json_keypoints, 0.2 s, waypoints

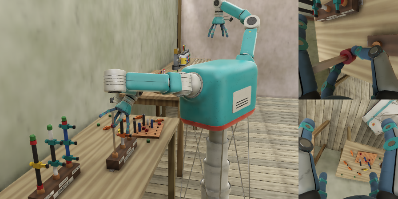R 316 -480 615, 0 0 -100, 0 100 0, 126, tips 0 -73 123, 72 0 123, 0 72 123, -72 0 123. L 314 471 230, 6 67 -74, 90 -35 -24, 19, tips 0 16 123, 82 0 119, 0 -17 124, -82 0 118. Base. Camera -717 1253 728, 68 -68 -28, -71 -70 -2
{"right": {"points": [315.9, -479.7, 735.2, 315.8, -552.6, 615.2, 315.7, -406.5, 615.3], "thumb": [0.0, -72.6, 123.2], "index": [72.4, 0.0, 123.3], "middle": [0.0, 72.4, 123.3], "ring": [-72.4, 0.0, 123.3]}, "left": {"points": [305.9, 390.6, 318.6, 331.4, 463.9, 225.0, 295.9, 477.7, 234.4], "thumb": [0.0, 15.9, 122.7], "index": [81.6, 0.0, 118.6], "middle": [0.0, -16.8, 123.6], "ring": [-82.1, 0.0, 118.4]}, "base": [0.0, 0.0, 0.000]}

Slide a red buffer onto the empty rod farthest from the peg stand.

{"right": {"points": [316.0, -479.5, 735.3, 315.8, -552.4, 615.2, 315.8, -406.3, 615.4]}, "left": {"points": [305.7, 391.2, 275.8, 324.0, 467.0, 183.8, 302.3, 475.5, 189.6], "thumb": [0.0, 11.1, 120.7], "index": [81.7, 0.0, 118.5], "middle": [0.0, -9.3, 120.3], "ring": [-82.0, 0.0, 118.6]}}
